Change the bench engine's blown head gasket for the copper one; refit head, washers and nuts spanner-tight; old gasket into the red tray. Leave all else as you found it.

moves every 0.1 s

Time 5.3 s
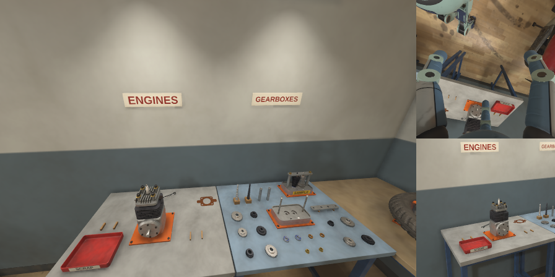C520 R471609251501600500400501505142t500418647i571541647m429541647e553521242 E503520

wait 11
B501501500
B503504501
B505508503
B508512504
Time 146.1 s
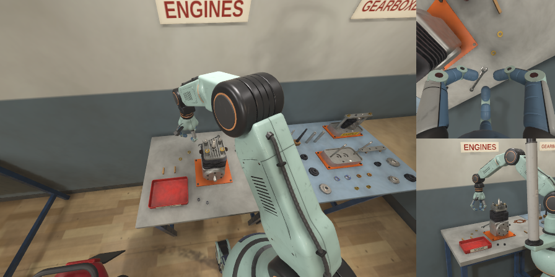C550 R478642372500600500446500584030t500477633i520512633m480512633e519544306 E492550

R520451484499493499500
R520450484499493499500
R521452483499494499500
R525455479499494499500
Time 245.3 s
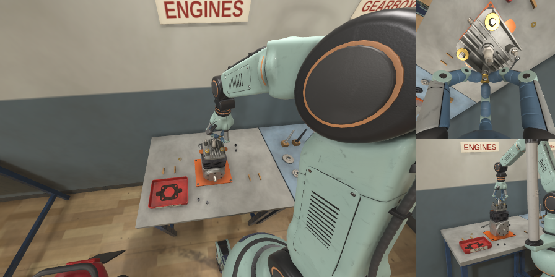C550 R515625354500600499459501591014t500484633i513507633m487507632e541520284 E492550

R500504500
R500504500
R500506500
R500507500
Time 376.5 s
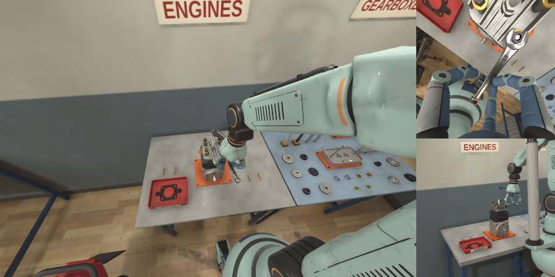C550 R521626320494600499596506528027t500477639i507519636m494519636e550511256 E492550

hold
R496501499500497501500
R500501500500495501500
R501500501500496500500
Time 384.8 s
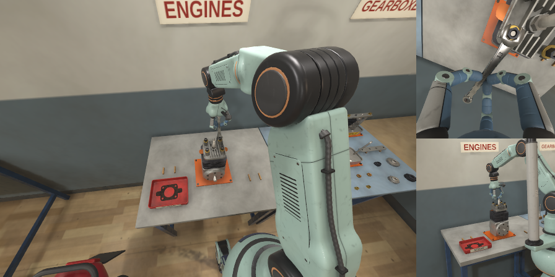C550 R514626374512599498401512500007t500485636i506508635m494507635e535532300 E492550

hold
R503499500500505500500
R507499500501510500500
R509500499501512500500
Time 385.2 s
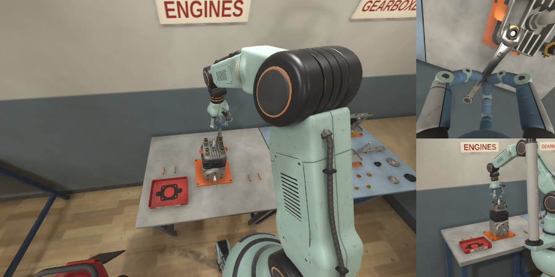C550 R516626374511599498401512510007t500485636i507508635m494507635e535532300 E492550

R510500499500513500500
R511500498500515501500
R512500498500517501500
R513499496501517501500
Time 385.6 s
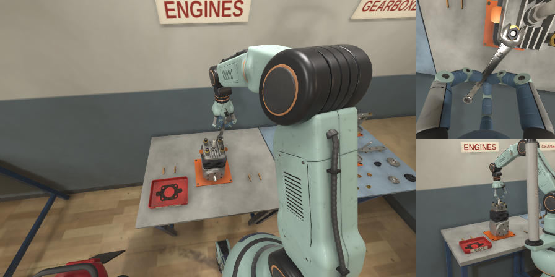C550 R520626374510599495406511532007t500485636i507508635m494507635e538531300 E492550

R512500496501517501500
R512500495500517501500
R512500494500517502500
R512499493501517502500
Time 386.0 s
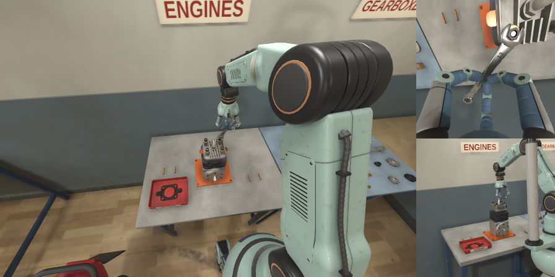C550 R525626372506600494417509555007t500485636i507508635m494508635e541529298 E492550

R512499492501518501500
R511500491501518501500
R509500492501516501500
R506499494501510500500
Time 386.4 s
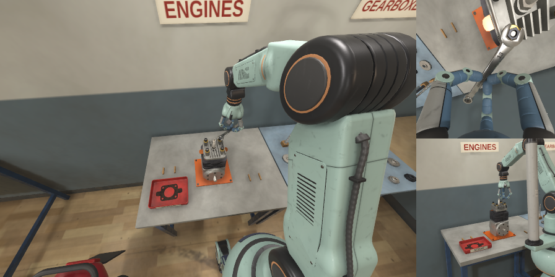C550 R529625369504600494433507574007t500485635i507508635m494508635e543527295 E492550

R503500497500503500500
hold
hold
Rt500496501
Rt500497500i496495496m504495496
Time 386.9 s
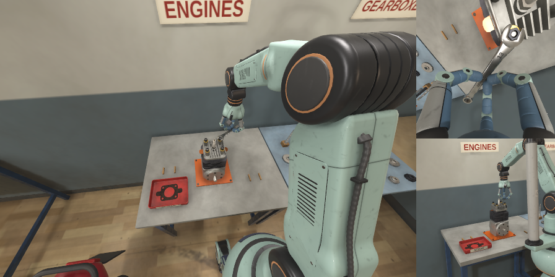C550 R530626368504600494434507575007t500485635i506508635m494507635e544527295 E492550

Rt500497500
Rt500497500
Rt500497500m504497497
Rt500497500
hold
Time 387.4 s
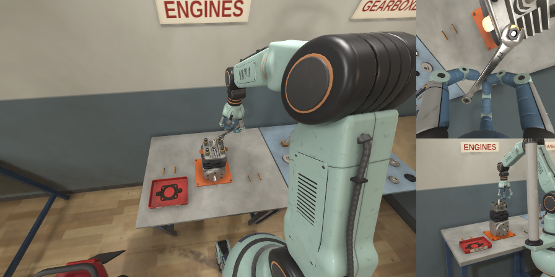C550 R529626368504600494434507575010t500479635i507507635m494506635e544527295 E492550

hold
hold
R505499494500508500500t500498503
R508499489500516500500
R509499486500518500500t500499503
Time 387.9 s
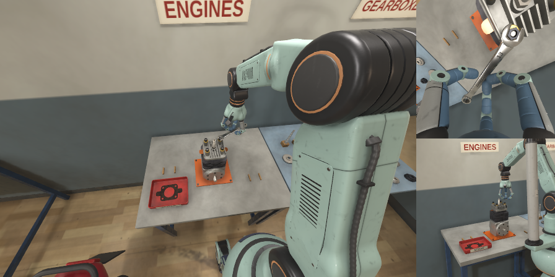C550 R531625366503600494446507584012t500477638i506507635m493507635e544526293 E492550

R509500486500518500500
R508500485500519500500t500500501
R507499484500519500500
R505500483500519500500
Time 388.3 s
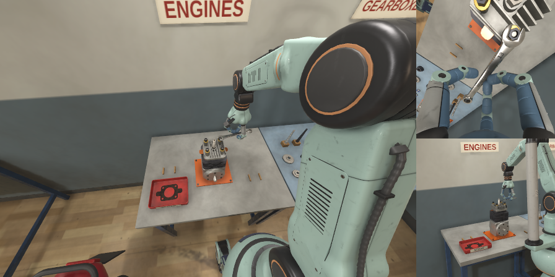C550 R534625360501600494472506596013t500477639i507509635m494508635e546523289 E492550

R504500482499519500500
R503500482499519500500
R502499482500519500500
R500500481500518501500
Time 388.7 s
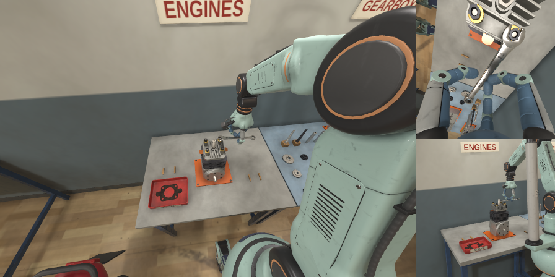C550 R535625354499600494500506600015t500477639i507510635m494510635e547520284 E492550

R499500480499518501500
R497500480499519500500
R496500482499518500500
R497500486499511500500
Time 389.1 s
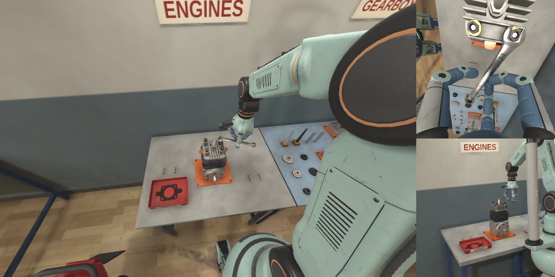C550 R534625349497600494526506596017t500477639i507512635m494511636e548518279 E492550

hold
hold
hold
R496500490500505500500
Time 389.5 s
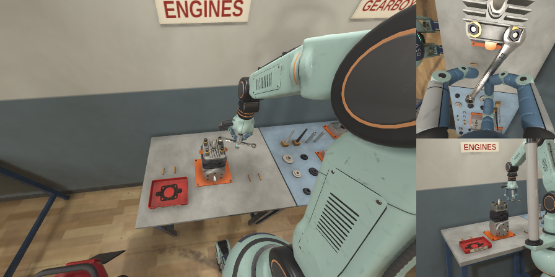C550 R534625348498600494528507596017t500477639i507512635m494512636e548518278 E492550

R494500485500511500500
R493500483500513501500
R492500483499513501500
R491500484499513500500
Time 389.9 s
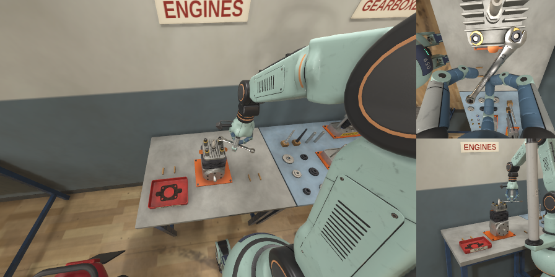C550 R532625344496600495546506588019t500477639i507514636m494513636e548516275 E492550

R490501485499512500500
R492500488499507500500
hold
R495501493500500500500
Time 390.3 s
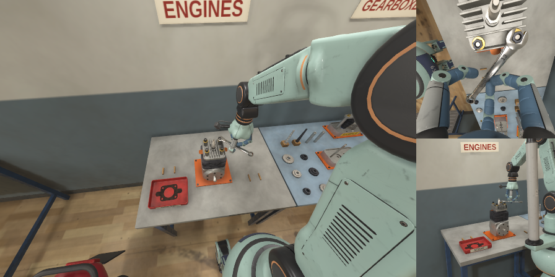C550 R531625342496600495554506584020t500477639i506515636m494514636e548516273 E492550

hold
hold
R492500490499507500500
R488500487499514501500
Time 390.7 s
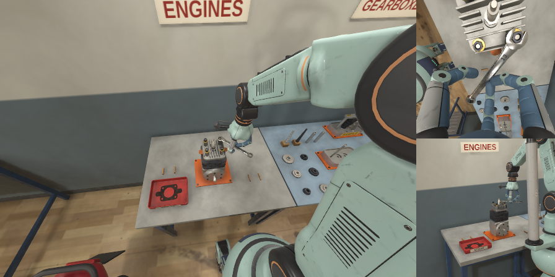C550 R531625341496600496558506581021t500477639i506515636m493514636e548515272 E492550

R486501486499516501500
R486501486499516500500
R488501488499510500500
hold
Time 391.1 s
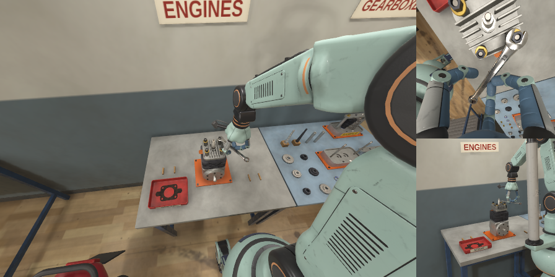C550 R527625338495600496574506567024t500477639i506517636m494517636e548515270 E492550

hold
hold
R491501493500504500500
R488501491500508500500
R489500492499506501500
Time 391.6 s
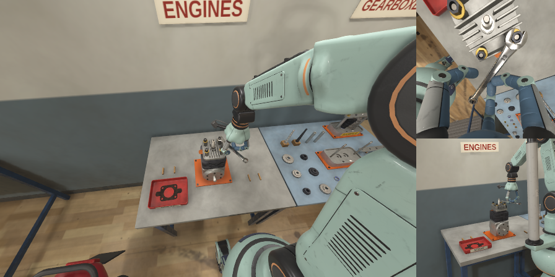C550 R526625337495600497578506562024t500477639i506517636m493517636e547514269 E492550

R492501494499502501500
R493501495
hold
hold
R496501497500498500500
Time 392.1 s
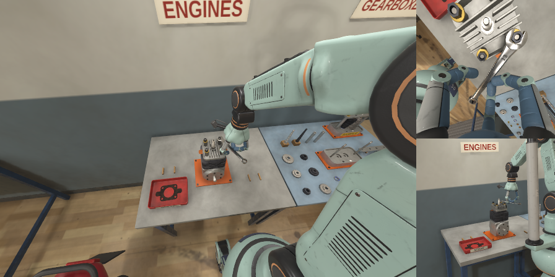C550 R526625337494600497579507560024t500477639i506517636m494517637e547514269 E492550

R498501499500497500500
R500501500
R500500500
R500500501502499497500
